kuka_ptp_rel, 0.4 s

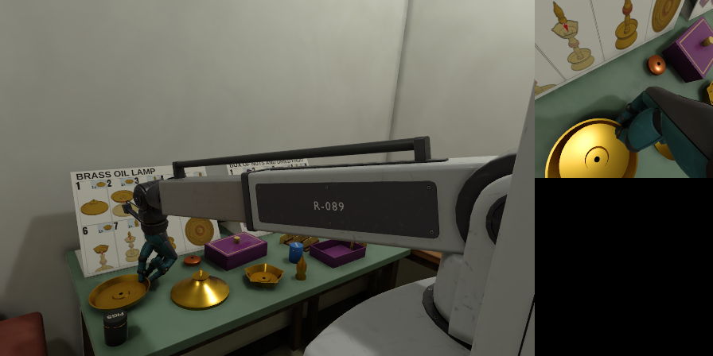R joints -19 78 254 -4 -77 85, 737 254 26, -22 49 -84, 36 -76 -54, 0, tips 15 40 121, 23 52 120, 2 50 121, -8 28 65, -17 31 56. Torso joints 694. Base. Camera -84 381 493, 84 -49 -22, -49 -87 6

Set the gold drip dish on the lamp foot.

PTP_REL {A1 4.70, A2 -0.10, A3 8.2, A4 15.48, A5 -2.54, A6 -7.87}
SET_ring({ring_x 0.1, ring_y 0.9, ring_z -1.6})
